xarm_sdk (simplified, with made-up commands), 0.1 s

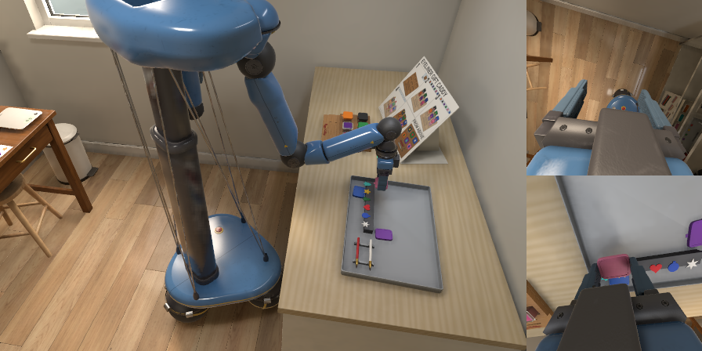R 383 -530 916, 5 -6 -100, -80 -61 0, 54. L 245 497 962, 14 25 -96, 70 -71 -8, 94. Base. Camera -569 -1019 1840, 48 57 -67, 76 -65 -1
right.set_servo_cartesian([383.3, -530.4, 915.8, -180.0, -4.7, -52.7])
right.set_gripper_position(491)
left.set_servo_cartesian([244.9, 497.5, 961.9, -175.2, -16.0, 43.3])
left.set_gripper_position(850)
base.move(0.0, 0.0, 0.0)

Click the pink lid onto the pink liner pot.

right.set_servo_cartesian([410.9, -478.5, 914.5, -178.6, -5.2, -52.3])
right.set_gripper_position(401)
left.set_servo_cartesian([244.8, 497.1, 962.1, -175.2, -16.0, 43.3])
base.move(-0.1, -0.1, 0.0)
